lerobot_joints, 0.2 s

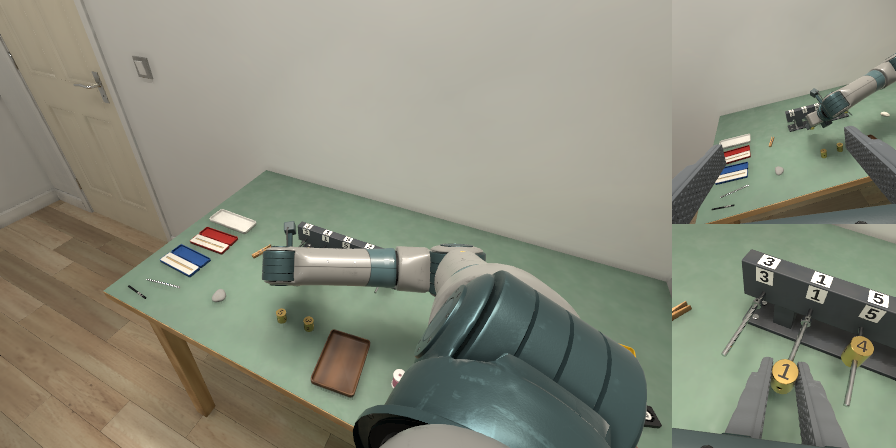R joints 17 54 -33 106 8 -96 -83, 546 -591 64, 27 -66 -70, -92 -38 0, 25. L joints 56 25 -32 96 103 -72 139, 640 -7 436, 0 -95 -30, -100 2 -4, 128. Torso joints 807. Camera 105 -72 745, 44 -65 -62, -83 -56 0
{"right_j1.pos": 16.5, "right_j2.pos": 53.7, "right_j3.pos": -32.7, "right_j4.pos": 105.7, "right_j5.pos": 8.5, "right_j6.pos": -95.9, "right_j7.pos": -82.8, "right_grip.pos": 19, "left_j1.pos": 55.5, "left_j2.pos": 24.6, "left_j3.pos": -31.8, "left_j4.pos": 95.6, "left_j5.pos": 103.2, "left_j6.pos": -72.2, "left_j7.pos": 139.3, "left_grip.pos": 100, "t1.pos": 807.1}

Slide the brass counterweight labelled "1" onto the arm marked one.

{"right_j1.pos": 16.2, "right_j2.pos": 56.1, "right_j3.pos": -31.4, "right_j4.pos": 102.3, "right_j5.pos": 10.4, "right_j6.pos": -91.2, "right_j7.pos": -84.0, "right_grip.pos": 10, "left_j1.pos": 55.5, "left_j2.pos": 24.6, "left_j3.pos": -31.8, "left_j4.pos": 95.6, "left_j5.pos": 103.2, "left_j6.pos": -72.2, "left_j7.pos": 139.3, "left_grip.pos": 100, "t1.pos": 807.1}
